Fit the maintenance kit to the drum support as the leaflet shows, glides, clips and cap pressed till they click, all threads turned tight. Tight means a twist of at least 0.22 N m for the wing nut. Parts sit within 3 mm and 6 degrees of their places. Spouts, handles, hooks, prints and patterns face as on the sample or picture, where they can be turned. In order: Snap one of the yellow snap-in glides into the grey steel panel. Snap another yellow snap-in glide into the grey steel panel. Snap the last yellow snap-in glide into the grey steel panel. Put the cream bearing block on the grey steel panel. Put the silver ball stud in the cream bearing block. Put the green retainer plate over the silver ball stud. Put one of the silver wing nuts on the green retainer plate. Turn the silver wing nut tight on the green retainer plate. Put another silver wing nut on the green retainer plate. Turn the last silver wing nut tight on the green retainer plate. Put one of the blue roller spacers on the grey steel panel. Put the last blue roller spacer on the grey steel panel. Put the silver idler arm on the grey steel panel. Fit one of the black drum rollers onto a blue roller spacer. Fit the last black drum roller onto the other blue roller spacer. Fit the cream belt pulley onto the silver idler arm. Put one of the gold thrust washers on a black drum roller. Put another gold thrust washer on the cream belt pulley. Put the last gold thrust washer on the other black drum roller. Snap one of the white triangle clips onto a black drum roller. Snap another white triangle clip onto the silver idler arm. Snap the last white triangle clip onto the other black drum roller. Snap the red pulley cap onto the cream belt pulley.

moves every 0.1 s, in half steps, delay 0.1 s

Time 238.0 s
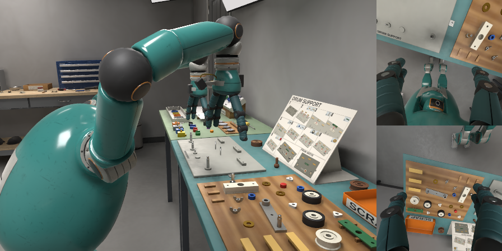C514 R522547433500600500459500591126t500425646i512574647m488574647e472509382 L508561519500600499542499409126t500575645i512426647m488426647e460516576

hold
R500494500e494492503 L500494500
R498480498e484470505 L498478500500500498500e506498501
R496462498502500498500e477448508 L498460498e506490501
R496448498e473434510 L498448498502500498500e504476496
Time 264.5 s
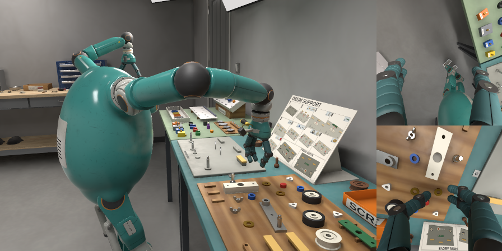C514 R558592488499600507461494592032t500475645i512524647m488524647e501518441 L409536704500600501594500466126t500575645i512426647m488426647e349507669

R509500391500566500500
R509500391500566500500
R508502389500566502500
R508500389500568502500
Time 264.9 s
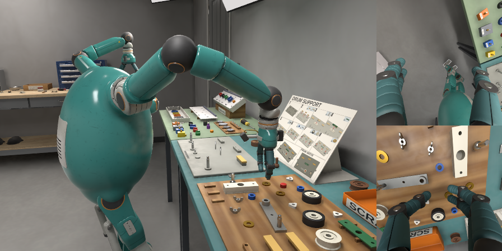C514 R559592465503600506509493599032t500475645i512524647m488524647e494501443 L409536704500600501594500466126t500575645i512426647m488426647e349507669

R507500391500566500500
R507500393500564500500
R507502393498566500500
R507502393498566500500
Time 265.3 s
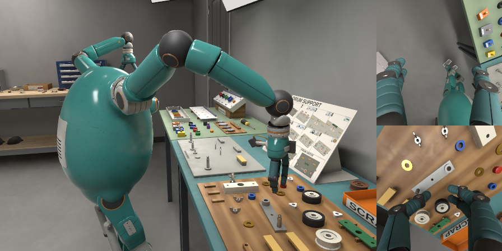C514 R561592442505600505556493583032t500475645i512524647m488524647e492498444 L409536704500600501594500466126t500575645i512426647m488426647e349507669

R507502391500566500500
R509502391500566502500
R509508395500566502500
R507528413500560500500
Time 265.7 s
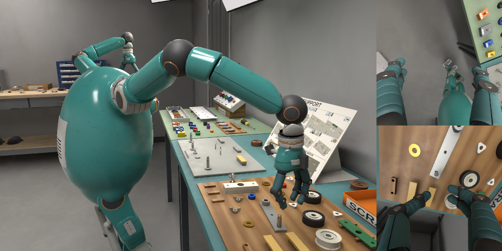C514 R562593418506600503589493546032t500475645i512524647m488524647e494504442 L409536704500600501594500466126t500575645i512426647m488426647e349507669

R504548435498548500500
R503550464498528500500
R503540488
R500522500
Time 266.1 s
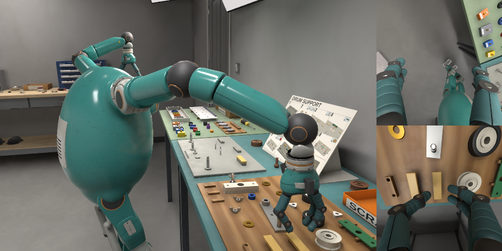C514 R563602406506600501598494518032t500475645i512524647m488524647e497517438 L409536704500600501594500466126t500575645i512426647m488426647e349507669

R500508502
hold
hold
hold
R498522498502502500500
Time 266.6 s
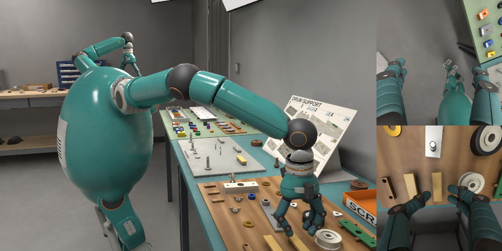C514 R563603407506600501598494518032t500475645i512524647m488524647e497519438 L409536704500600501594500466126t500575645i512426647m488426647e349507669

R494542497504502502500
R496544496
R500530500
R500514502
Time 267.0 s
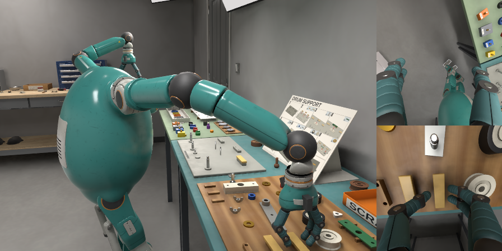C514 R562611406506600503598494517032t500475645i512524647m488524647e498524437 L409536704500600501594500466126t500575645i512426647m488426647e349507669

hold
hold
Rt500504500i500496500m500495500
Rt500511500i500489500m500489500
Rt500510497i500491498m500491498
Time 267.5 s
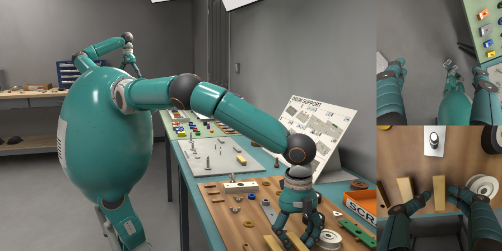C514 R562612406506600503598494518031t500475645i512524647m488524647e498525437 L409536704500600501594500466126t500575645i512426647m488426647e349507669

Rt500502500i500498500m500497500
Rt500507498i500494498m500493498
Rt500522490i500482493m500482493
Rt500536478i500471486m500471485
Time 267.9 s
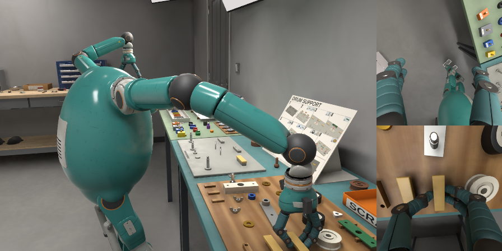C514 R562612406506600503598494518020t500481645i512518646m488517647e498525437 L409536704500600501594500466126t500575645i512426647m488426647e349507669

Rt500540473i500467483m500467482
Rt500538475i500469484m500468483
Rt500536476
Rt500536477
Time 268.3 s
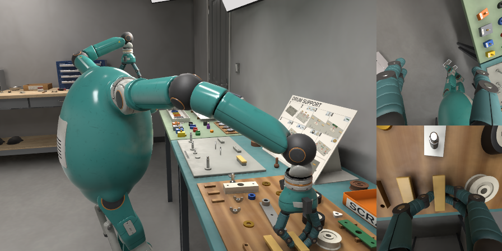C514 R562612406506600503598494518015t500484644i512516646m488516646e498525437 L409536704500600501594500466126t500575645i512426647m488426647e349507669

hold
hold
R500486500
R500468500
R500444500
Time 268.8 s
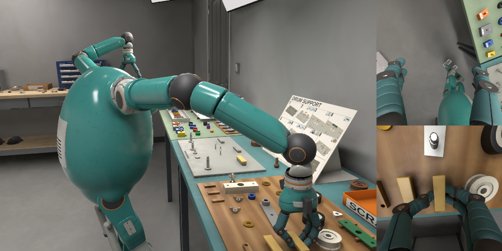C514 R562611406506600503598494517015t500484644i512516646m488516646e498524437 L409536704500600501594500466126t500575645i512426647m488426647e349507669

R499426508
R497420540
R497430579
R495456609
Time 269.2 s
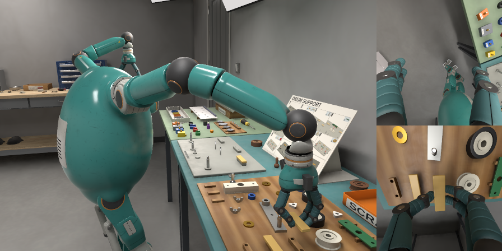C514 R562597410506600502598494518015t500484644i512516646m488516646e496512439 L409536704500600501594500466126t500575645i512426647m488426647e349507669

R493486625e482440522
R493500631e487458517
R495500629
R495498607e507462536
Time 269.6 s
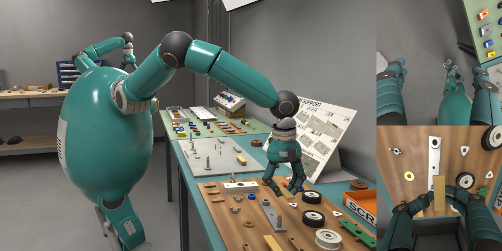C514 R561591435506600502598494518015t500484644i512516646m488516646e492498445 L409536704500600501594500466126t500575645i512426647m488426647e349507669

R495500585e521456556
R496502575e526456566
R497498587e529454582
R495496609500500498500e531452600
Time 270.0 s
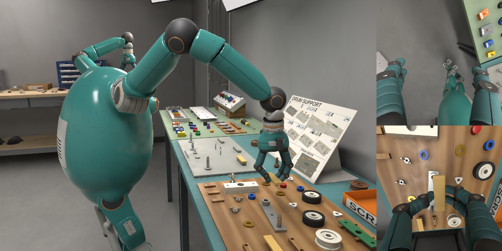C514 R560591455506600502598494518015t500484644i512516646m488516646e496489455 L409537704500600501594501466126t500575645i512426647m488426647e349507669

R495502623500500500500e530458612
R496502591e518478573
R499502536e508496525
R500498504e498498500
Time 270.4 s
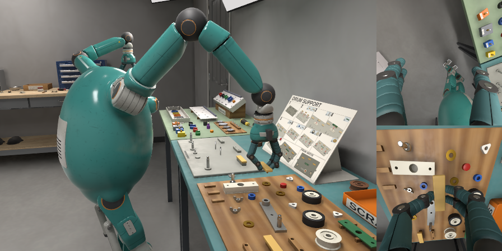C514 R559591478506600501598494518015t500484644i512516646m488516646e502481476 L409537704500600501594501466126t500575645i512426647m488426647e349507670

hold
R500500498502500500500
hold
hold
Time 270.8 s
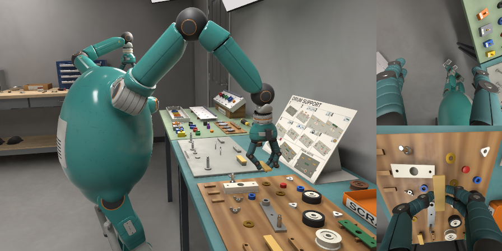C514 R559591478506600502598494518015t500484644i512516646m488516646e502481476 L409536704500600501594500466126t500575645i512426647m488426647e349507669

hold
hold
R500502498
hold
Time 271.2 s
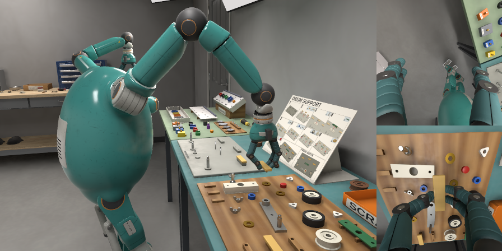C514 R559591478506600503598494518015t500484644i512516646m488516646e502481475 L409536704500600501594500466126t500575645i512426647m488426647e349507669

hold
hold
R492500495500472500500
R485500489500444500500
